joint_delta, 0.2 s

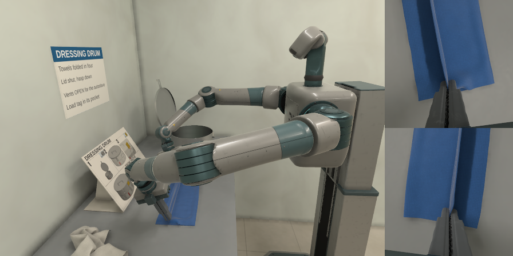R joints 91 22 -118 74 -59 68 -47, 629 -114 32, -30 19 -94, 95 -1 -31, 2. L joints 89 31 -113 77 -63 72 -52, 623 179 31, -30 -23 -93, -95 2 31, 2. Torso joints 711. Base. Camera 389 971 667, 14 -94 -31, -99 -13 -4

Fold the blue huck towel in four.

R494495500489500503495528 L496496501490501502495528 B500500500
